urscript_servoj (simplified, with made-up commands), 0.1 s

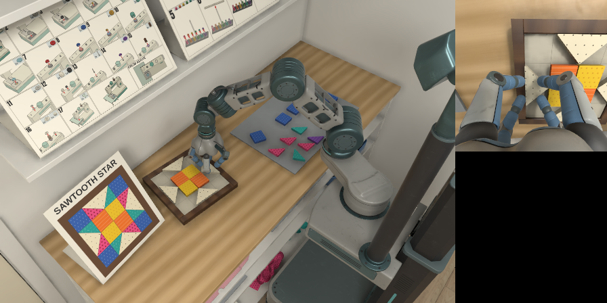R joints 23 -57 39 90 0 50 -4, 578 176 48, 0 0 -100, 79 61 0, 40, tips 0 -29 157, 29 0 157, 0 30 157, -29 0 157. Torso joints 531. Base. Camera -102 852 1229, 43 -49 -76, -76 -65 -1
servoj([0.4073, -0.9904, 0.6815, 1.5761, -0.0008, 0.8807, -0.0685])
rq_move(192)
set_thumb([0.000, -0.029, 0.157])
set_index([0.029, 0.000, 0.157])
set_middle([0.000, 0.030, 0.157])
set_ring([-0.029, 0.000, 0.157])
set_torso([0.531])
set_base([0.000, 0.000, 0.0000])

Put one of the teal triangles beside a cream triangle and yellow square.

servoj([0.4141, -0.9954, 0.6572, 1.5884, -0.0008, 0.8923, -0.0660])
rq_move(197)
set_thumb([0.000, -0.027, 0.156])
set_index([0.026, 0.000, 0.156])
set_middle([0.000, 0.026, 0.156])
set_ring([-0.026, 0.000, 0.156])
set_base([0.000, 0.000, -0.0004])
